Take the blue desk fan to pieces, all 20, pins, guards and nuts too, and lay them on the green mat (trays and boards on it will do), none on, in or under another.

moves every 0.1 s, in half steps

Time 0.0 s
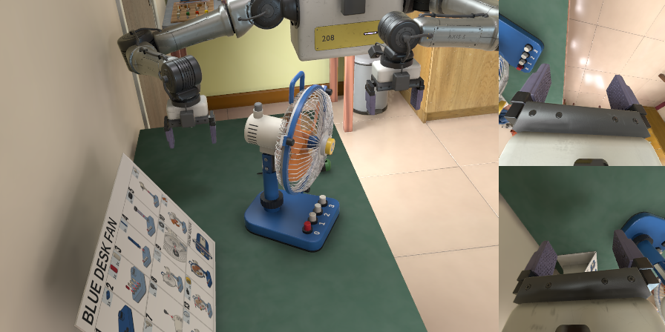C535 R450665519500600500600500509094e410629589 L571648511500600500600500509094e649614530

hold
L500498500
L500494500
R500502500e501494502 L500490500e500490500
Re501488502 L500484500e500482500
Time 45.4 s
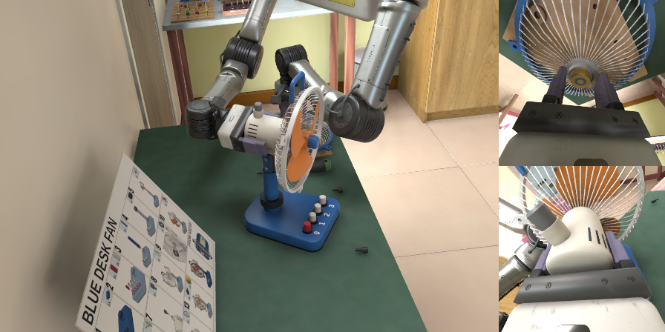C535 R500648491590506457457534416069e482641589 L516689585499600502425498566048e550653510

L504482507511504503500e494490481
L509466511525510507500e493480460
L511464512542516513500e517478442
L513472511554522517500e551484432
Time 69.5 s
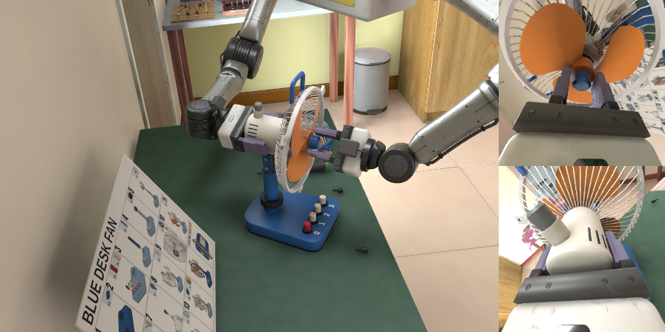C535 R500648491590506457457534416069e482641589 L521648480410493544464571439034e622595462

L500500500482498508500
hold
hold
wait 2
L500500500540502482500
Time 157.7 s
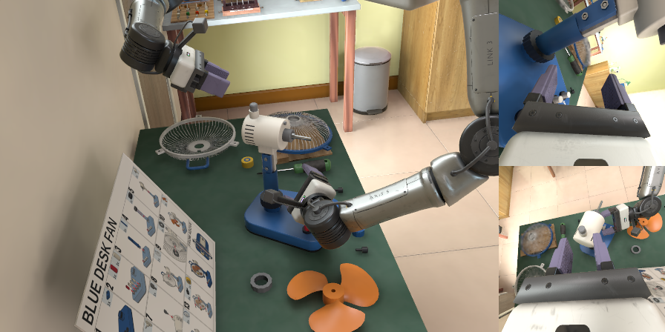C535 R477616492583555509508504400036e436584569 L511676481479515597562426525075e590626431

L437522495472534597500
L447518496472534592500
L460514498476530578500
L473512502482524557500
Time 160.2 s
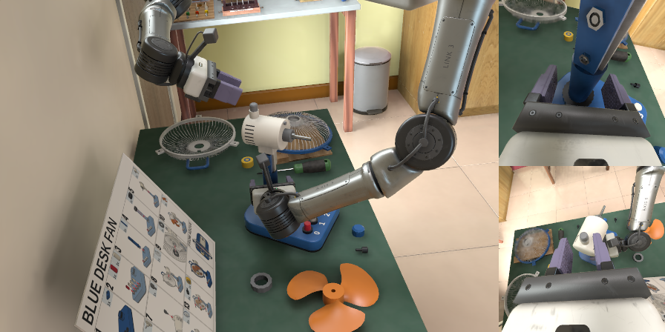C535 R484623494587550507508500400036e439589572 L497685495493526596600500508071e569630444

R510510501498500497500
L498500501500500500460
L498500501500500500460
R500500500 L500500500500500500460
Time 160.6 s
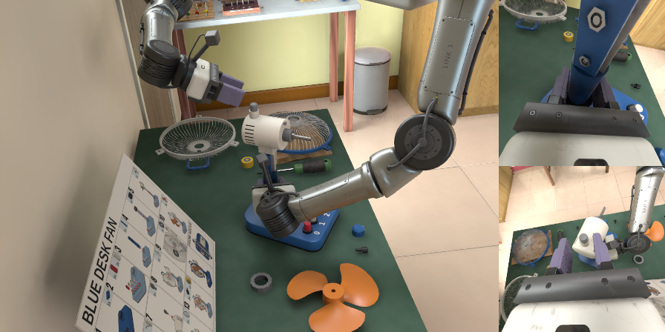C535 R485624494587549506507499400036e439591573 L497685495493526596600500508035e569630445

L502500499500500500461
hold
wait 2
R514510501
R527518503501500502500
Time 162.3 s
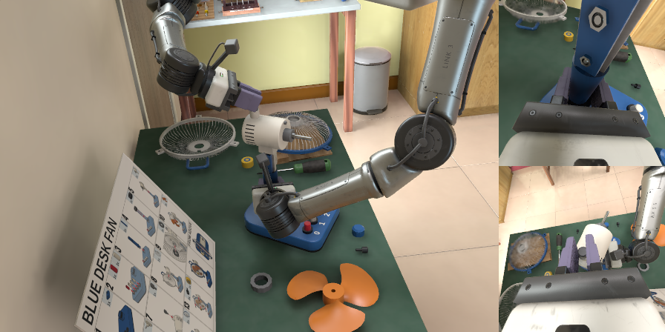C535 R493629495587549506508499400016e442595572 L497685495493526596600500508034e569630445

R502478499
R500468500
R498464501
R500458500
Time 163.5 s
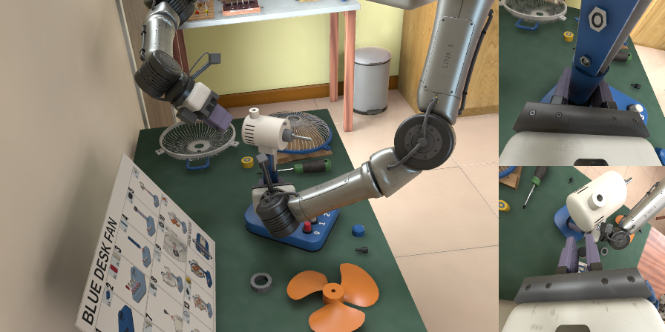C535 R473642491565576505558455432016e441593569 L497685495493526596600500508034e569630445

R443612501455446535500e509516495
R447614500460448535500e511518496
R450614501463450535500e514522496
R456614500468448537500e518526492
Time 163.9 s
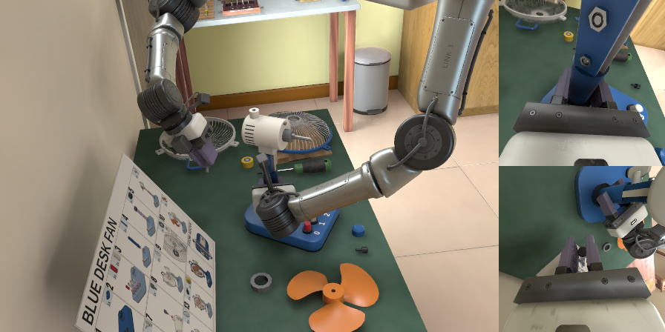C535 R462665491543590501587459473016e444598568 L497685495493526596600500508034e569630445

R461616500471448538500e521528488
R464618498473448541500e523532484
R466616497474448543500e527534482
R475608496479452540500
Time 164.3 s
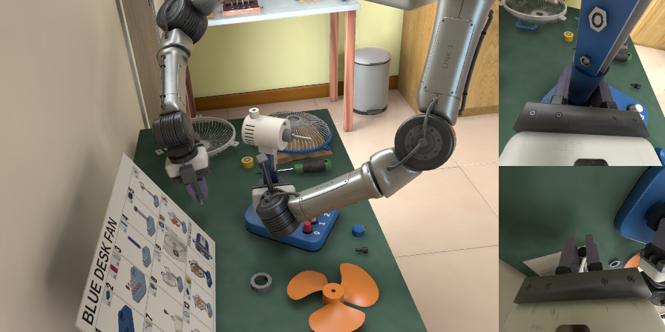C535 R453690491517598494598484515016e449604565 L497685495493526596600500508034e569630444

R482594497485460534500
R494572497492476523500
R498550497496492509515
R502526499
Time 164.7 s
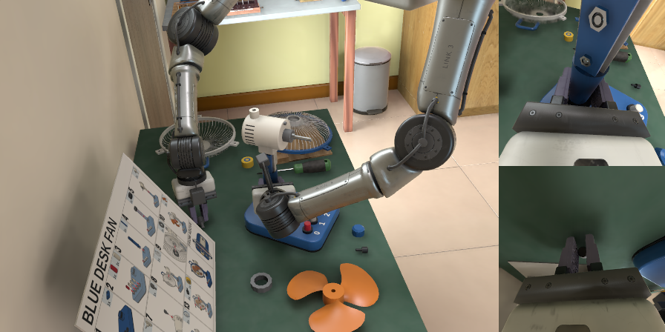C535 R451705490502599489594502534016e455610560 L497685495493526596600500508034e569630445

hold
hold
R502502499500500500500
R502500499
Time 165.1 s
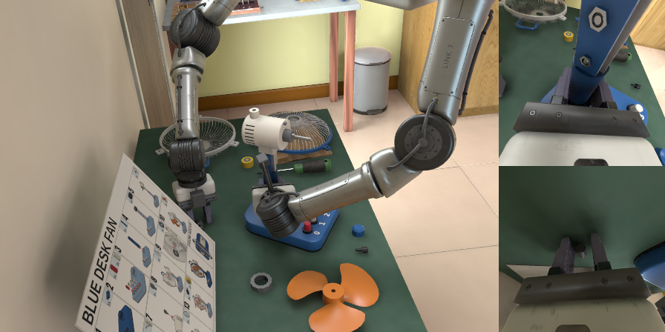C535 R451706490502599489594502534031e455611560 L497685495493526596600500508034e569630444

hold
hold
hold
R504472507500500500515
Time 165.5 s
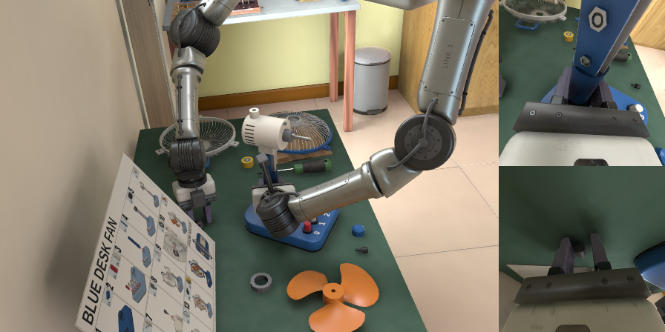C535 R451706490502599489594502534031e455611560 L497685495493526596600500508034e569630444

R510442517498502501500
R526432533489514504500
R544440544477526508500
R559448547465540511500
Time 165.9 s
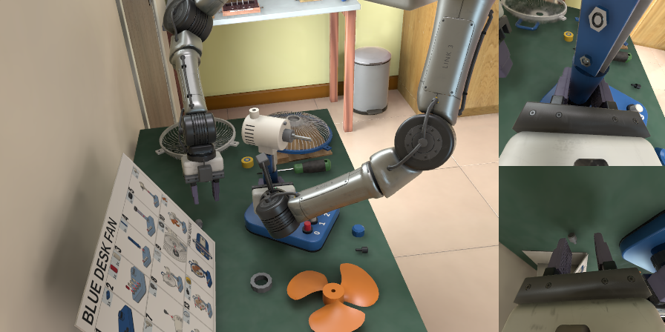C535 R456694496497598481597508525040e450607575 L497685495493526596600500508034e569630444

R561450541455550514500
R568450537451552514500
R574448536451548514500
R583448536451544514500e582544594
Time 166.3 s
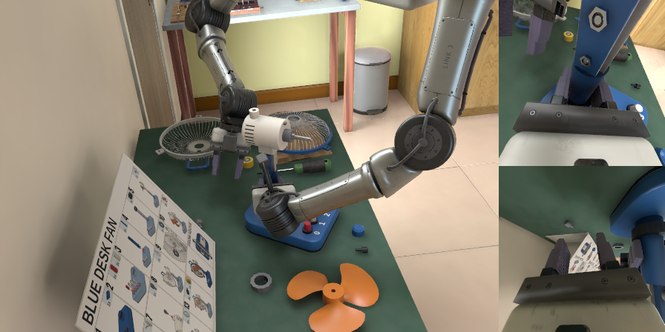C535 R471682505473584453596520481046e460613598 L497685495493526596600500508034e569630444

R587452535448540514500e593542582
R592454532445538513500e606542575
R594458531445534513500e614540566
R595462524442528512500e614536554
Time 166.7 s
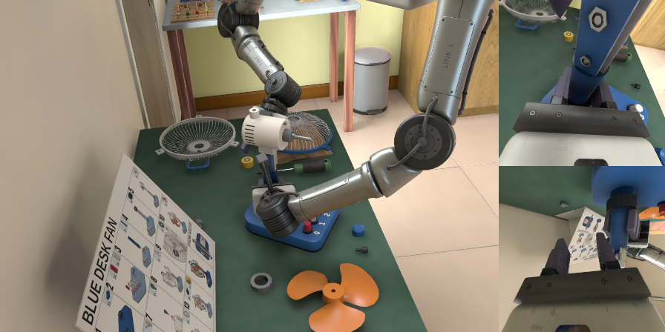C535 R490673512452559435586516451046e480622614 L497685495493526596600500508034e569630445

R591468517438522513500e605528541
R577480506434512510500e582520522
R563488496432500507500e551516505
R537496484436488502500e514512488
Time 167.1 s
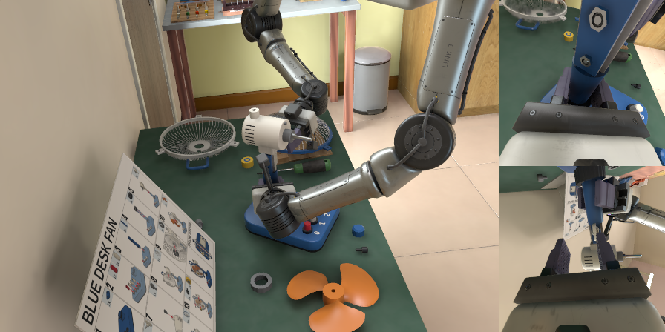C535 R504669513445522419582495443046e497626619 L497685495493526596600500508034e569630445

R516500475443480498500e484510472
R498500469459480496500
R494500469474484494500
R495500482486492496500
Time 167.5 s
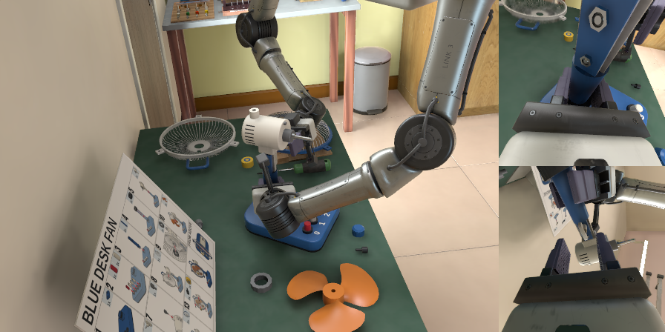C535 R504669508455501410588480456046e493628613 L497685495493526596600500508034e569630445

hold
R503500501
hold
hold
R500500500
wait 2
R494498485
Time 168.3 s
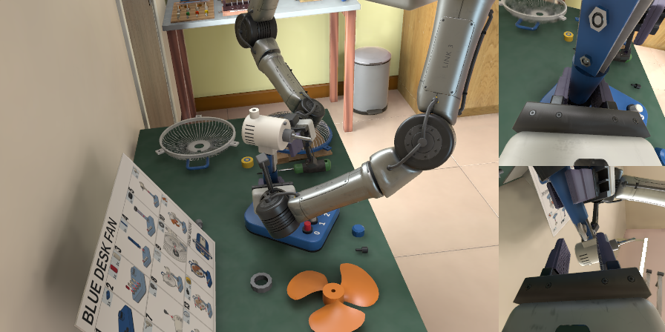C535 R504669507456500410588479457046e493628612 L497685495493526596600500508034e569630445

R488498470
R483498459
R483498462502500499460
R485498470503500501460
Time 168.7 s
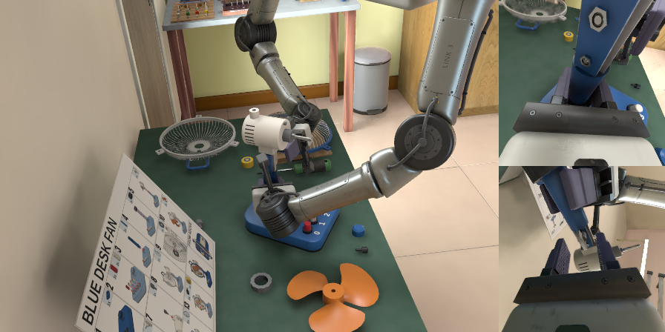C535 R501668500456500410588479457046e492630608 L497685495493526596600500508034e569630445

R491500480500500500460
R496502489
R500502496500500500464
hold
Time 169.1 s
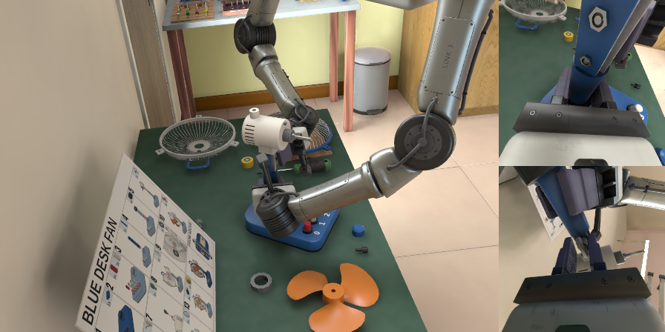C535 R499668497456500410588479457018e492631605 L497685495493526596600500508034e569630445

hold
hold
hold
hold
R501500502519500537500
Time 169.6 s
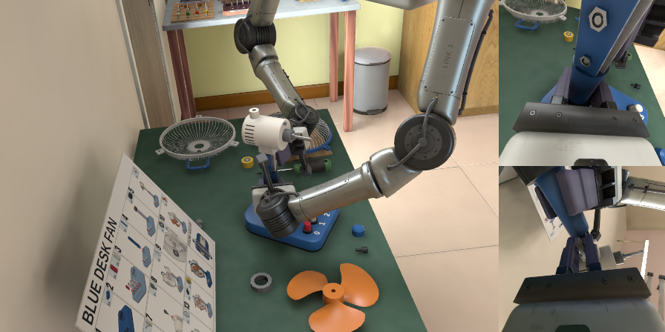C535 R499668497456500410588481457014e492631605 L497685495493526596600500508034e569630445

R501500502538500578500
R499500503547500598500
R499500503549500601500
R499500503550500603500
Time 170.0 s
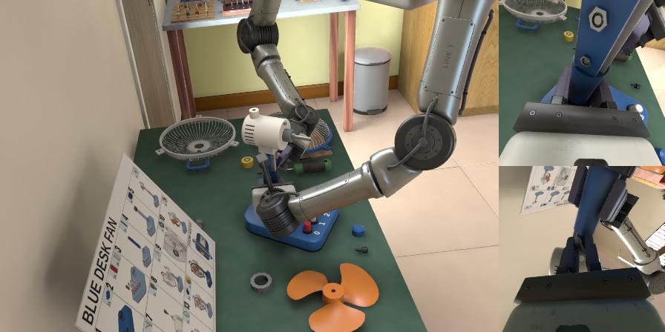C535 R499668497457500410576554463014e494631606 L497685495492526596600500508034e569630445

R501500502549500601500e507502505
R499500503549502601500
R499500503549502601500
R499500503549500601500
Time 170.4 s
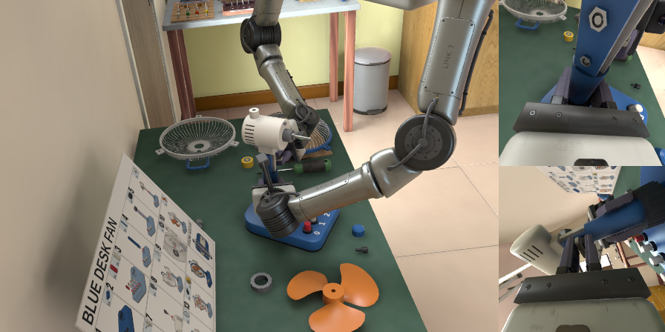C535 R499668497457500410518598491014e496631607 L497685495493526596600500508034e569630444

R499500503551502600500
R499500503549502601500
R499498503549502601500
R499498503551502600500
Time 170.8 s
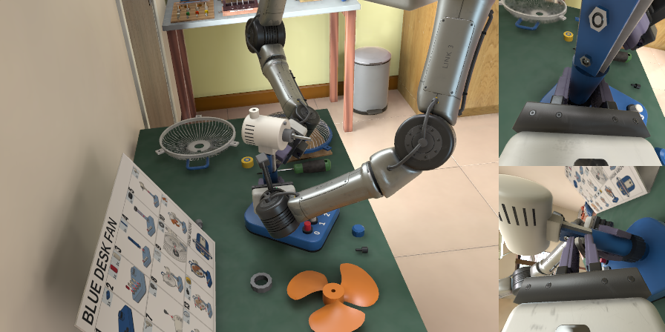C535 R499668497457500410449583524014e499632609 L497685495493526596600500507034e569630445

R499498503551502600500e516500507
R499498503549502601500
R499498503549500601500
R501498502548502599500
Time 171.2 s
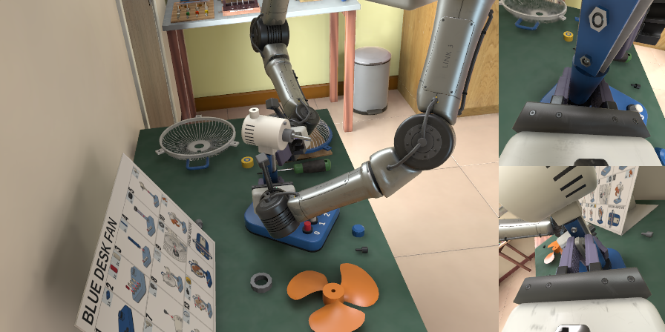C535 R499668497457500410413527542014e502632610 L497685495493526596600500507034e569630445

R501498502548502599500
R501498502549502601500
R501498502549502601500
R501498502549502601500
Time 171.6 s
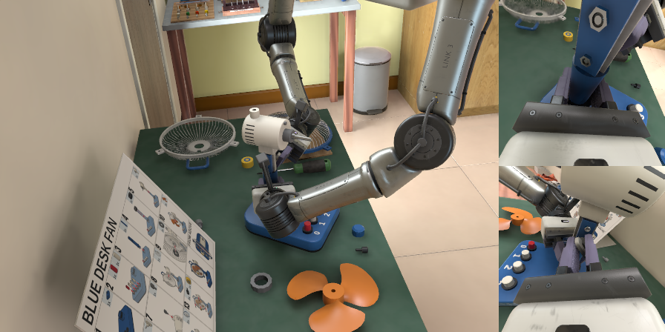C535 R499668497456500410426442536014e508633611 L497685495493526596600500507034e569630445

R501498502549500601500
R501498502549500601500
R501498502549502601500
R501498502549502601500
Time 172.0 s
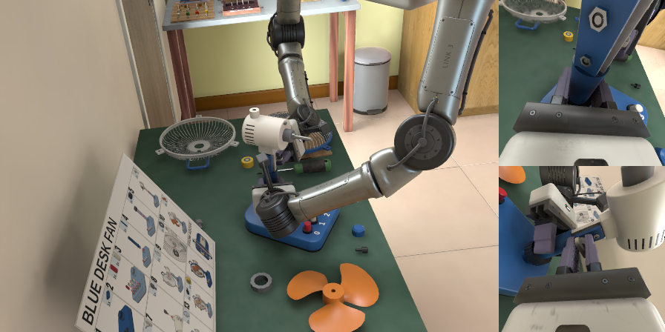C535 R499668497456500410477403511014e515633612 L497685495493526596600500507034e569630445

R501498502548500599532
R501498502545500594500
R501498502540502581500e559500498
R501498502524502551500
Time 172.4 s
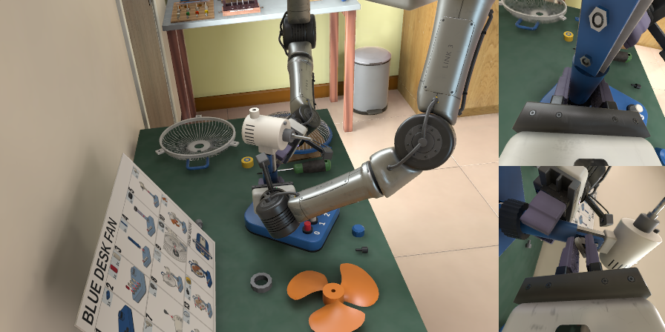C535 R499668497456500410545414478019e525633612 L497685495493526596600500508034e569630445

hold
R498500501502500503500
hold
hold
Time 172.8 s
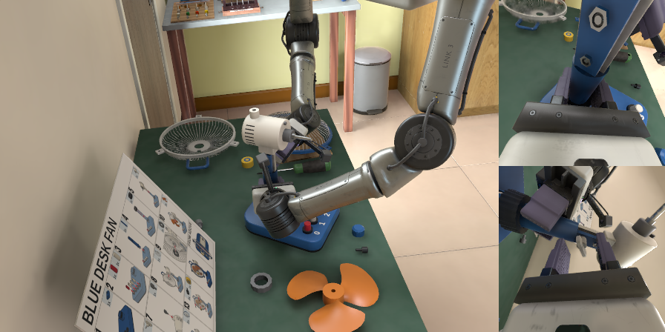C535 R499668497456500410549416476046e527633613 L497685495493526596600500508034e569630445

R502500499
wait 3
R502500499480500461500
R502500499461500421500
R500500500451500399500
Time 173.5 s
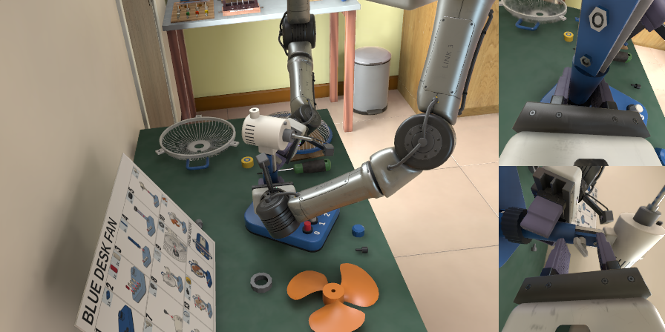C535 R499668497456500410524404488046e523633613 L497685495493526596600500508034e569630445

R500500500449500395500
R500502500449500395500
R500502500450500397500
R502500499450500397500
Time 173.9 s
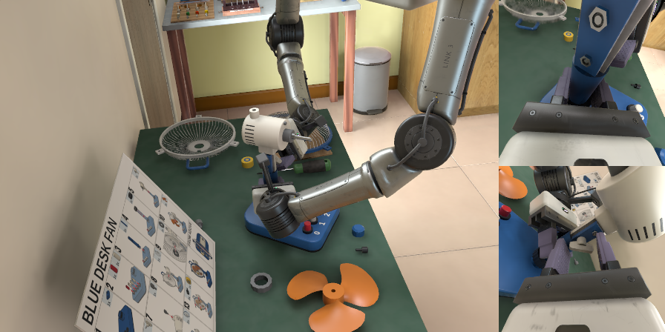C535 R499668497456500410452415523046e513633612 L497685495493526596600500508034e569630445

R502500499449500395500
R502500499449500395500
R500500500450500397500
R502498499450500397500
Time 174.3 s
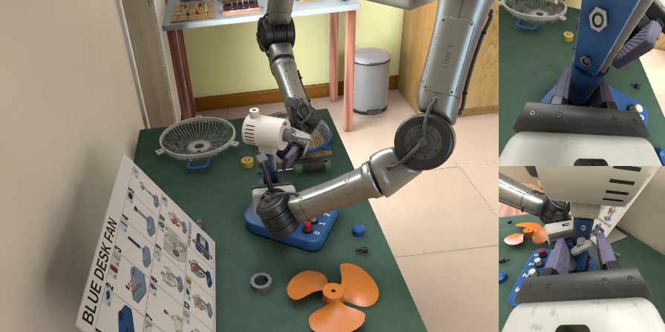C535 R499668497456500410412482544046e506632611 L497685495493526596600500508034e569630445

R502500499449500395500
R502500499449500395500
R500500500449500395500
R500500500449500395500
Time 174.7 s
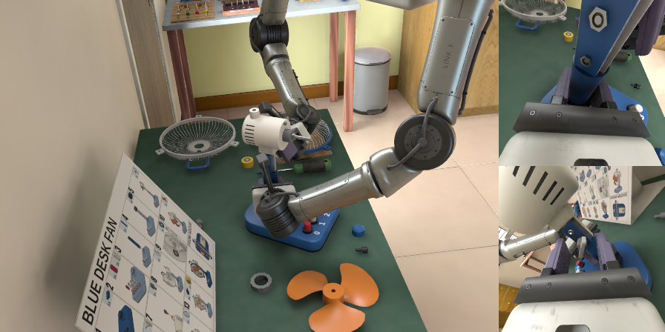C535 R500668497456500410429561535046e501632610 L497685495493526596600500508034e569630445

R500500500449500395500
R500500500449500395500
R502500499449500395500
R499500498449500395500
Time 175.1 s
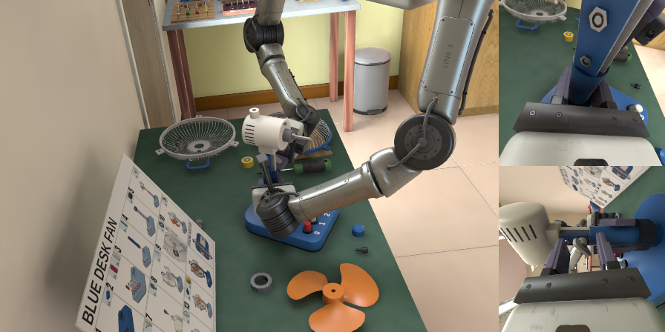C535 R499668497456500410493600503046e498631608 L497685495493526596600500508034e569630445

R502500499450500397500
R500498500450500397500
R502500499449500395500
R500500500449500395500
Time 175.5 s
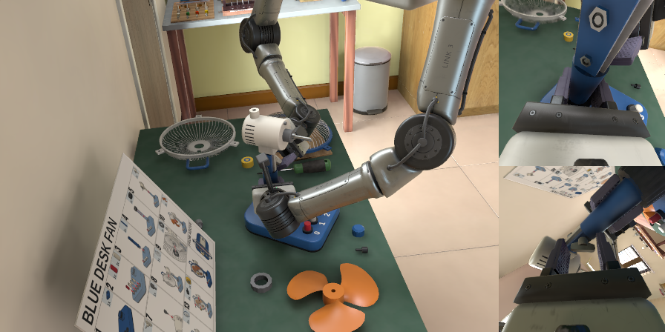C535 R499668497456500410562573470046e495631607 L497685495493526596600500508034e569630445

R500500500449500395500
R500500500449500395500
R500500500449500395500
R502502499449500395500
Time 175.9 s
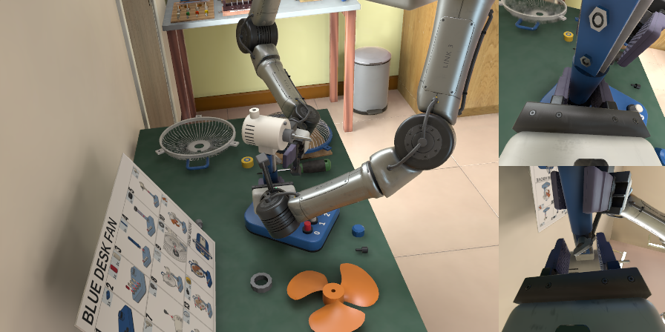C535 R499668497456500410589508456046e493631606 L497685495493526596600500508034e569630445

R502500499450500397460
R500500500453500402460
R500500500457500414460
R500502500475500448460
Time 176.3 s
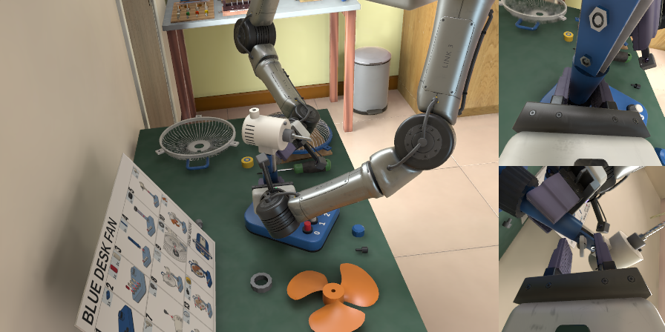C535 R499668497456500410563429469034e492630605 L497685495493526596600500508034e569630445

R502500499491498480466
hold
R500500500500500500500
hold
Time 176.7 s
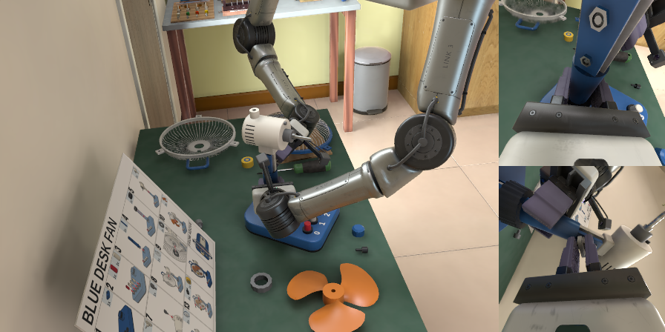C535 R499668497456500410556422472013e491630605 L497685495493526596600500508034e569630445

hold
R500500500517500538500e496500498
R500500500538500578500
R500500500547500598500
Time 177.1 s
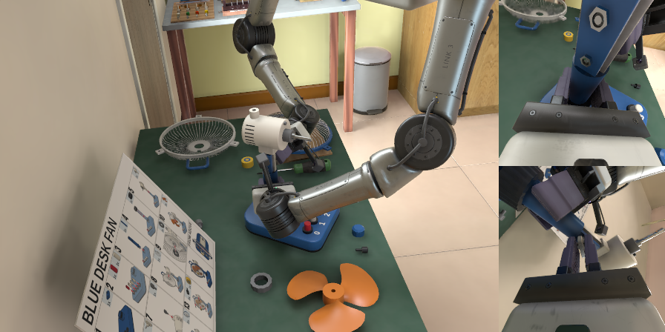C535 R499668497456500410574444464013e491630605 L497685495493526596600500508034e569630445

R503500501548500599500
R503500501548500599500
R501500502549500601500
R500500500549500601500
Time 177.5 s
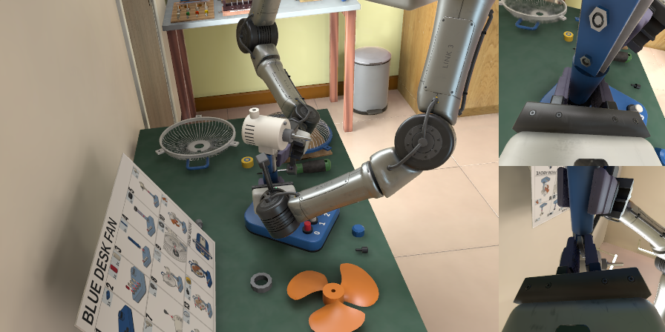C535 R499668497456500410586530458013e493631606 L497685495493526596600500508034e569630445

R500502500549502601500e506502503
R501502502549502601500
R501502502551502600500
R501502502550502598500
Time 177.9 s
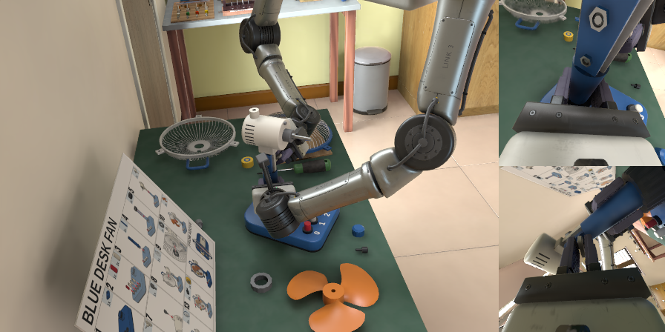C535 R500668497456500410541589480013e495631607 L497685495493526596600500508034e569630444

R498500501550500598500
R499500503549500601500
R499500503549502601500
R499500503549502601500
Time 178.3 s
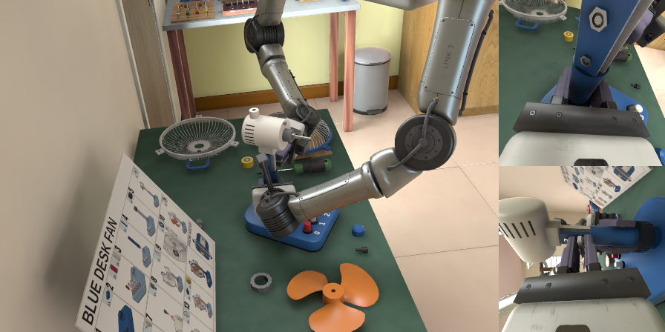C535 R500668497456500410471595514013e498632609 L497685495493526596600500508034e569630444

R498500501549502601500
R499500503549502601500
R499498503549502601500
R499498503549502601500
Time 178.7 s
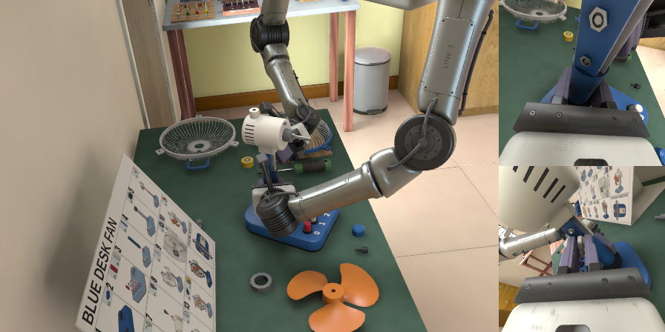C535 R500669497457499410422551537013e502632610 L497685495493526596600500507034e569630445

R498498501549502601500e520500507
R498498501548502599500
R498498501548502599500
R499498503549502601500
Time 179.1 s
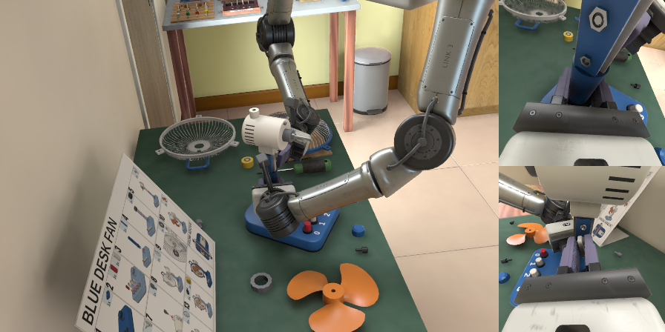C535 R500669497457500410416464540013e507632611 L497685495493526596600500507034e569630445

R501496502549502601500
R501496502548502599500
R500496500549500601500
R500498500549500601500
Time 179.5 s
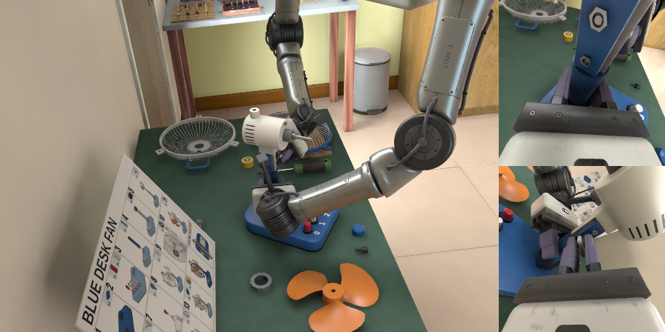C535 R499669497456500410465408517013e514633612 L497685495493526596600500508034e569630445

R501498502548500599500
R501498502548500599500
R503498501548500599533
R503498501545500594500e559500498
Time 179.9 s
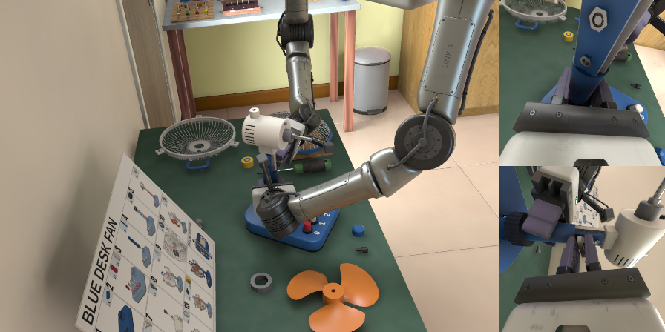C535 R499668497456500410526404487013e523633613 L497685495493526596600500508034e569630445

R503498501540500581500
R503500501524500551500
R500500500509500520500
hold
